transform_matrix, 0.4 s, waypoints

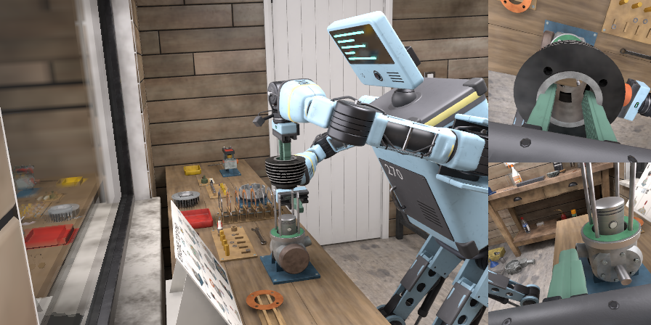R 384 -193 157, 3 98 -18, 100 -3 0, 0. L 462 -85 360, -1 -2 -100, -2 -100 2, 34. Base. Camera 840 1206 672, -18 -96 -23, -98 20 -6
right matrix: 0.009 1.000 0.030 0.384 0.178 -0.031 0.983 -0.193 0.984 -0.004 -0.179 0.157; gripper: 0.000
left matrix: 1.000 -0.021 -0.010 0.462 -0.021 -1.000 -0.021 -0.085 -0.009 0.021 -1.000 0.360; gripper: 0.034
base: 0.000 0.000 0.000

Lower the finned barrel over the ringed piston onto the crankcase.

right matrix: 0.009 1.000 0.030 0.383 0.179 -0.031 0.983 -0.193 0.984 -0.004 -0.179 0.158
left matrix: 1.000 -0.020 -0.008 0.461 -0.021 -0.999 -0.025 -0.086 -0.008 0.025 -1.000 0.353; gripper: 0.060
